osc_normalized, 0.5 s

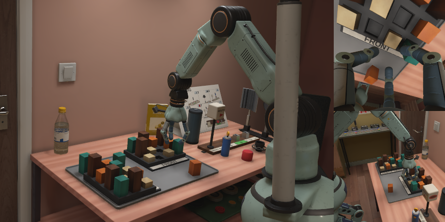R 471 -161 102, 0 -2 -100, -22 -98 1, 47, tips 0 -31 146, 28 15 147, -28 15 146. Base. Camera -327 1061 646, 55 -79 -28, -80 -59 11

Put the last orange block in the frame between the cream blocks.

[-0.535, 0.107, 0.005, 0.005, 0.000, -0.239, 0.28, 0.000, -0.009, 0.003, -0.001, 0.007, 0.001, 0.001, 0.007, 0.004, 0.000, 0.000, 0.000]
